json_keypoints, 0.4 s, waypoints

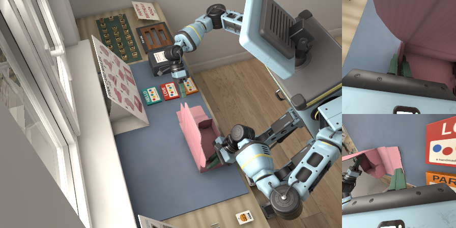R 472 -278 71, -1 67 -74, 0 -74 -67, 0. L 491 106 52, 64 0 -77, 1 -100 0, 9. Base. Camera 812 767 1326, -15 -60 -79, -95 30 -4
{"right": {"points": [473.0, -358.2, 160.5, 471.5, -270.7, 77.8, 471.5, -285.6, 64.5]}, "left": {"points": [415.2, 106.1, 145.1, 491.6, 91.8, 52.5, 491.4, 120.6, 52.4]}, "base": [0.0, 0.0, 0.000]}

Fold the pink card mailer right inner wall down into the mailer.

{"right": {"points": [483.2, -356.3, 109.5, 480.7, -258.7, 38.8, 480.8, -272.0, 23.5]}, "left": {"points": [414.8, 106.1, 172.7, 491.5, 96.2, 80.4, 491.5, 116.2, 80.4]}, "base": [0.1, 0.1, 0.000]}
